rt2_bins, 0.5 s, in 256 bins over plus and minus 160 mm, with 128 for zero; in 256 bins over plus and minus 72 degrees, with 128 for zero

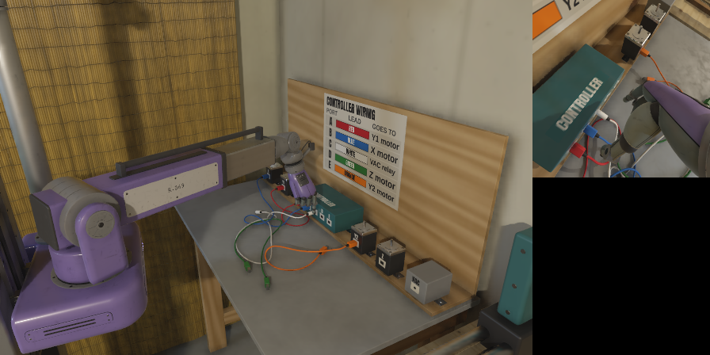R 695 330 106, 15 51 -85, 19 -86 -48, 58, tips 15 -5 122, 16 100 120, 6 36 87, -9 32 78, -18 32 70. Base. Camera 195 -793 716, 28 88 -39, 95 -32 -4

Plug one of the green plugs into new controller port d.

0 89 107 123 121 148 190 171 127 140 128 127 116 130 128 128 128 128 128 128 128 128 128 128 128 128
